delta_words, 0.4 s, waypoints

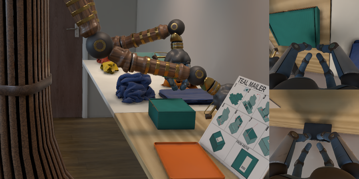R 497 441 1671, 83 55 -7, 38 -48 79, 34, tips 0 -27 179, 26 0 179, 0 26 179, -27 0 179. L 222 384 1946, 7 97 -22, -75 20 64, 29, tips 0 24 179, 25 0 178, 0 -24 179, -25 0 179. Base. Camera 1323, 1 20 98, 100 -3 0

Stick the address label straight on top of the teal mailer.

R up 3 close 15t500507500i492500500m500491500r508500500 L right 0 open 1t500501499i500500500m500500500r500500500 B500500500
